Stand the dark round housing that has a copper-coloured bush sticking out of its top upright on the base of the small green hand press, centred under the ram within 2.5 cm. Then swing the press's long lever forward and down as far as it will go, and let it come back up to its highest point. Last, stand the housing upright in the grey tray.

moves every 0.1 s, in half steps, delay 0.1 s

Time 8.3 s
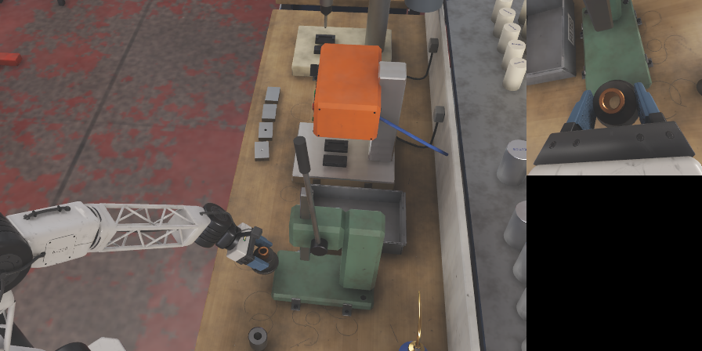C549 R486852479575564487483500401059e359721403

R571520486
R578518484
R577516487
R571512488
R561510489
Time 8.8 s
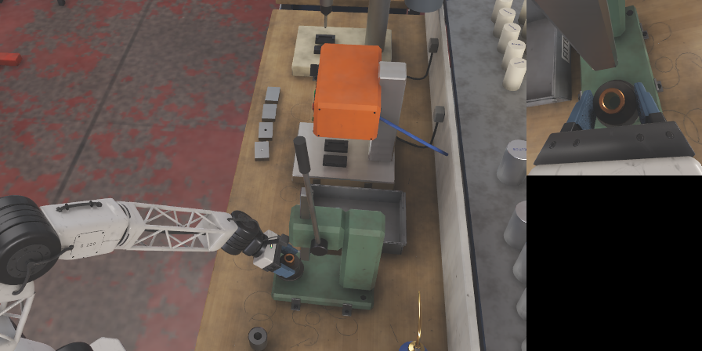C549 R505858476575564487483500401059e370724411

R539512493
R520520497500500500517
R506514499
hold
R500500500
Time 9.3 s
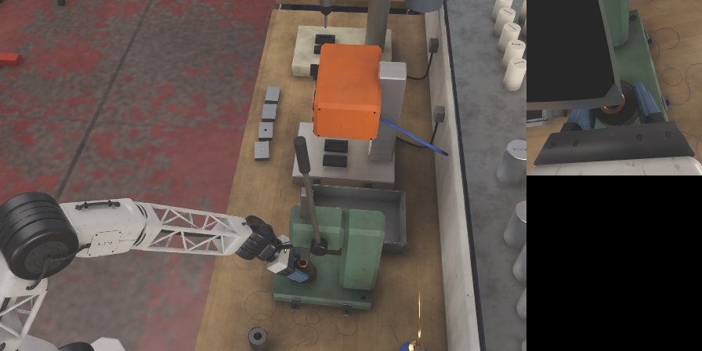C549 R513862475575564487483500401059e378726415

hold
hold
hold
hold
R484498503
R465492506
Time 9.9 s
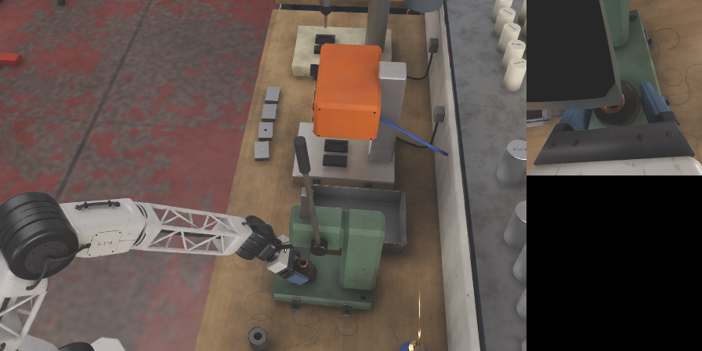C549 R512862475575564487483500401076e378726415

R439478509
R422464509501500504500
R420442508501500508500e434462457
R432422504502500510500e433456451
R447406499502500512500e434456448
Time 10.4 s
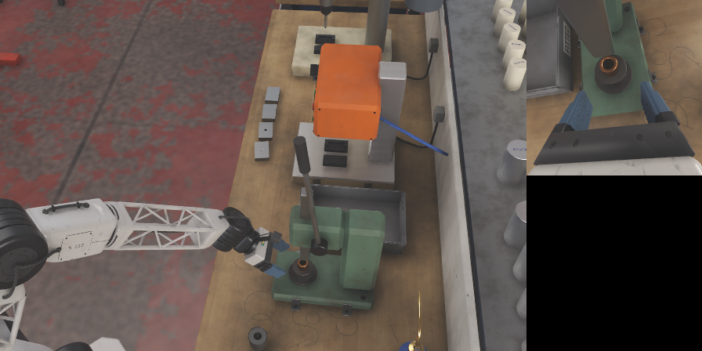C549 R495852476573567487483500401076e365722408

R461398495502500514500
R468394491503500516500
R474392490503500516500
R480390491503500516500
R486390490502500514484
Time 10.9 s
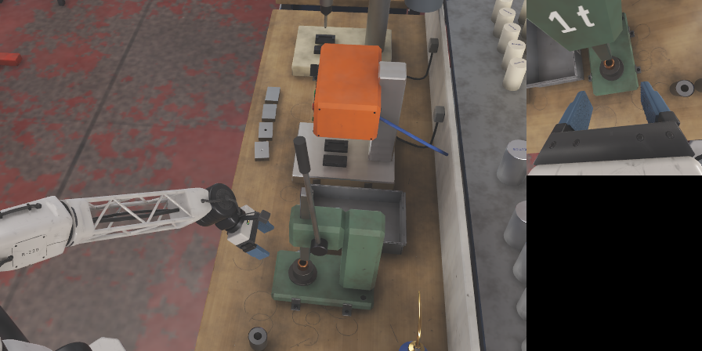C549 R486825475565575489483500401076e349713395

R492390489502500514500
R496390489500500514500
R500388488500500514500
R502388487502500512500
R504390487502500512500
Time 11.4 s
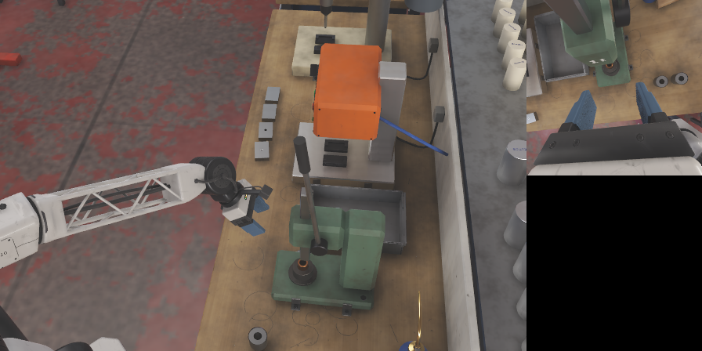C549 R484797472555583491484500401060e338710387

R506390487502500512500
R508390486502502512500
R510392486502502512500
R512392486502500512500
R510390486502500510500
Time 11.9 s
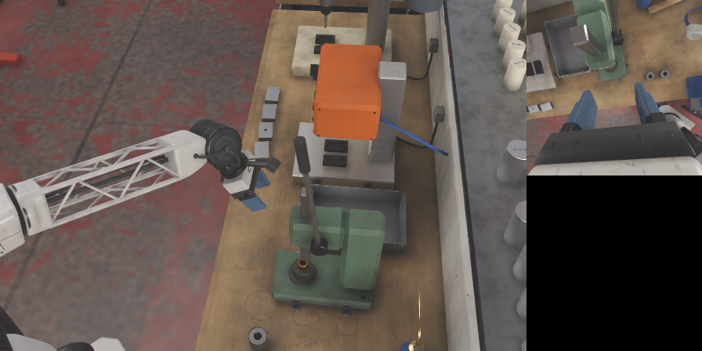C549 R486768468546588492483500401060e333708385

R510392486500500510500
R512394486500500510500
R520398486502500512500
R530404485502500510500
R548422484501500508500
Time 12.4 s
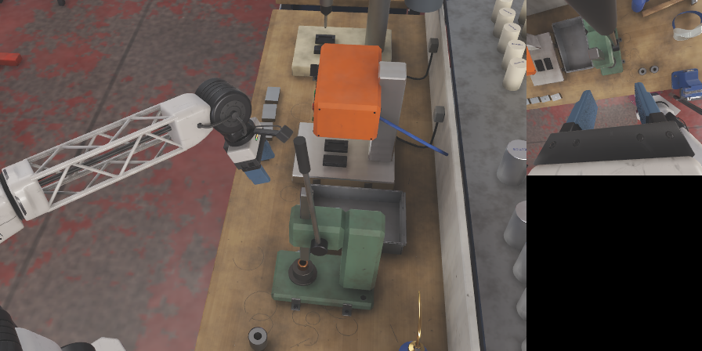C549 R490740465537593494484500401060e335706389

R560438482501500506500
R570460484
R573476485
R563488489
R545496492
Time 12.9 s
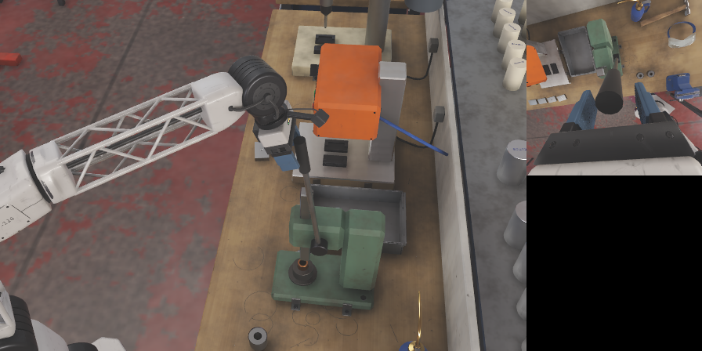C549 R506728461534594495484500401060e347704397

R522500496
R508500499500500500500
hold
R500500500500500500460
R500500500500500500460
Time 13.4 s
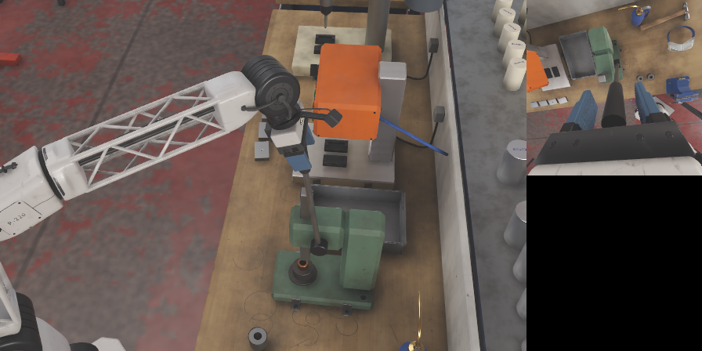C549 R510727460534594495484500401060e352704399

R500500500500500500460
hold
R500500500500500500460
R500502500500500500467
hold
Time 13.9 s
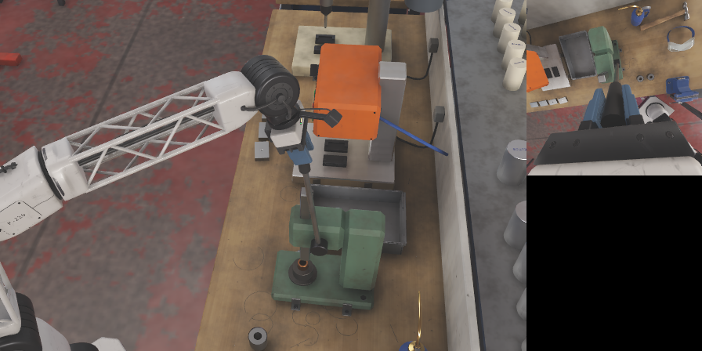C549 R510727460534594494484500401026e352704399

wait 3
R484504503500500500504
R465508506
R435516511500500500500
R413524515
R401532517
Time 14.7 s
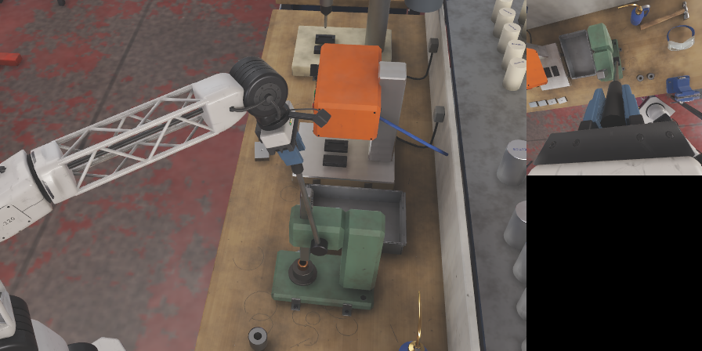C549 R501729461536593494484500401026e343705394

R398540518500500502500
R396548520
R400554519500500502500
R404560519500500502500
R408568518
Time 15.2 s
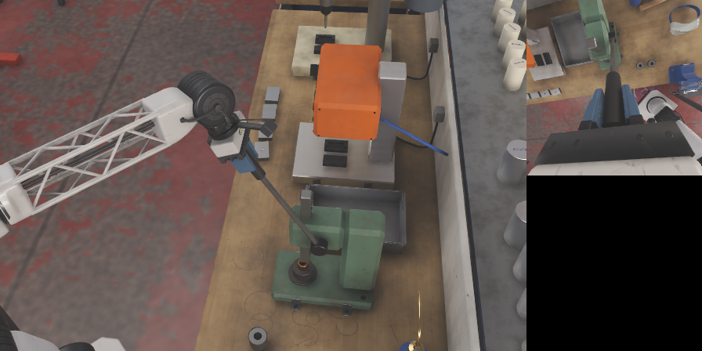C549 R478738465537593494484501401026e329708383

R414574517500500502500
R418580516
R422586518498500502500
R428590517
R436594515500500502500
